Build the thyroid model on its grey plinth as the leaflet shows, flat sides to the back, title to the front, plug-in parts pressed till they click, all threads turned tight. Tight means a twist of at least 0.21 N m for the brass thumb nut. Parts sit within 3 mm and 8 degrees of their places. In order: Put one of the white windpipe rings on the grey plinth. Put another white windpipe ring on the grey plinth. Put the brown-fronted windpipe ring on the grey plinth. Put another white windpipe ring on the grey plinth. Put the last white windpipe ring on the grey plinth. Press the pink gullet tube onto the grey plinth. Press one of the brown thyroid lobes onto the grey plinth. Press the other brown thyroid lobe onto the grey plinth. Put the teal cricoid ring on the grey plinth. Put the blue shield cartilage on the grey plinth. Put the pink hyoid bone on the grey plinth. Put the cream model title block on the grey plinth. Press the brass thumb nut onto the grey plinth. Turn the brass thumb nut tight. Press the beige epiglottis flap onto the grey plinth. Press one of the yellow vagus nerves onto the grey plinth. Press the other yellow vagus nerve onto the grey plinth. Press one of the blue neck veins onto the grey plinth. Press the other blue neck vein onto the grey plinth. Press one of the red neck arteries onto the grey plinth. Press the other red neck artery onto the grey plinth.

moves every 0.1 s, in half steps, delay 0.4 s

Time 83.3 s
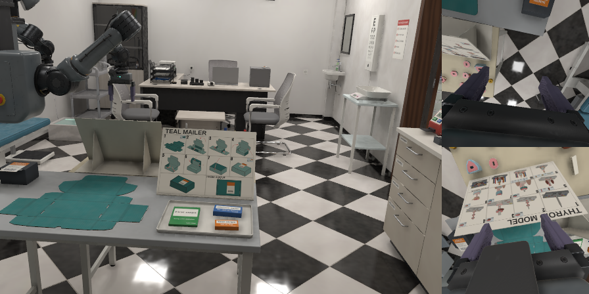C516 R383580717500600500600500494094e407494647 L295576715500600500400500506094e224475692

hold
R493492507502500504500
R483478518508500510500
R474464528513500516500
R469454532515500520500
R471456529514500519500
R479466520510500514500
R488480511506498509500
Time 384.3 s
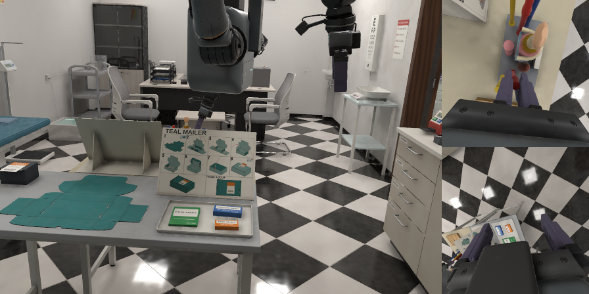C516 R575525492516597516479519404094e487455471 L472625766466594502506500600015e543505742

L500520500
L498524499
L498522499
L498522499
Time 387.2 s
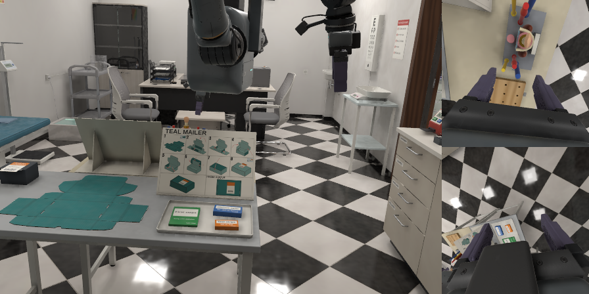C516 R575525492516597516479519404094e487455471 L474602766489599501506500600077e544502741

hold
hold
hold
hold
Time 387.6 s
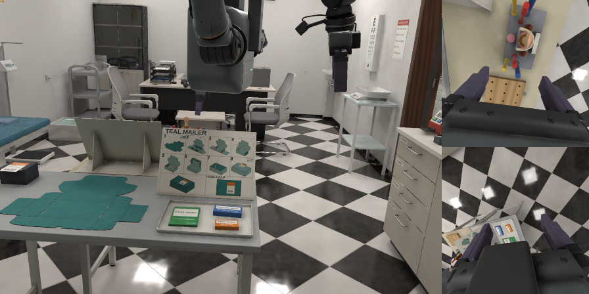C516 R575525492516597516479519404094e487455471 L474602766490599500506500600094e544503742

hold
hold
hold
hold
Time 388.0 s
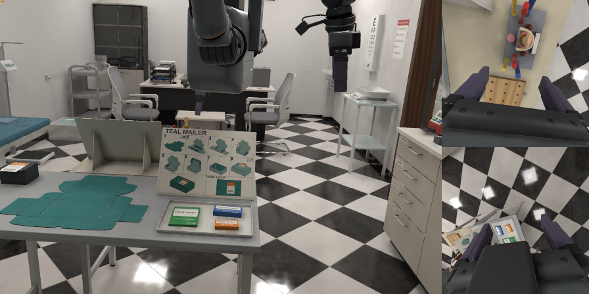C516 R575525492516597516479519404094e487455471 L474602766490599500506500600094e544503742

hold
hold
hold
hold
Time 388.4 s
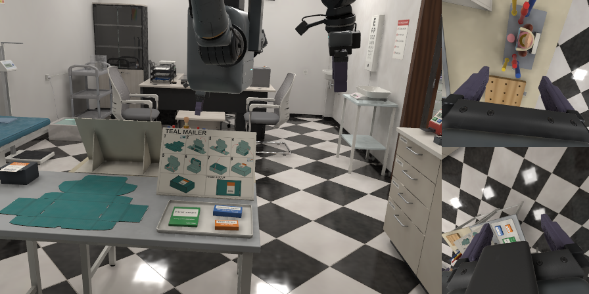C516 R575525492516597516479519404094e487455471 L474602766490599500506500600094e544503742

done
